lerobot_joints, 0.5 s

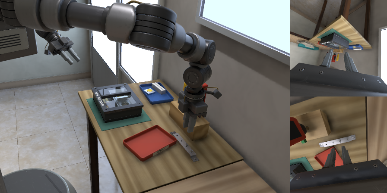R joints 93 68 -120 78 -63 7 -58, 451 -613 95, 0 0 -100, -36 -93 0, 20. L joints 57 43 -92 130 -21 -27 66, 381 27 149, 21 -79 -57, 97 26 0, 36. Torso joints 785. Base. Camera -219 -1026 658, 63 59 -50, 71 -70 6
{"right_j1.pos": 93.1, "right_j2.pos": 68.1, "right_j3.pos": -120.4, "right_j4.pos": 77.9, "right_j5.pos": -63.1, "right_j6.pos": 6.6, "right_j7.pos": -58.1, "right_grip.pos": 18, "left_j1.pos": 57.3, "left_j2.pos": 42.7, "left_j3.pos": -92.5, "left_j4.pos": 130.1, "left_j5.pos": -21.5, "left_j6.pos": -27.5, "left_j7.pos": 65.6, "left_grip.pos": 32, "t1.pos": 785.4, "forward.pos": 0.0, "left.pos": 0.0, "turn_left.pos": 0.0}

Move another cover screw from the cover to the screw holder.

{"right_j1.pos": 97.9, "right_j2.pos": 67.7, "right_j3.pos": -115.7, "right_j4.pos": 98.0, "right_j5.pos": -71.4, "right_j6.pos": 0.5, "right_j7.pos": -39.5, "right_grip.pos": 21, "left_j1.pos": 57.3, "left_j2.pos": 42.7, "left_j3.pos": -92.5, "left_j4.pos": 130.1, "left_j5.pos": -21.5, "left_j6.pos": -27.5, "left_j7.pos": 65.6, "left_grip.pos": 32, "t1.pos": 785.4, "forward.pos": 0.2, "left.pos": 0.0, "turn_left.pos": 0.0}
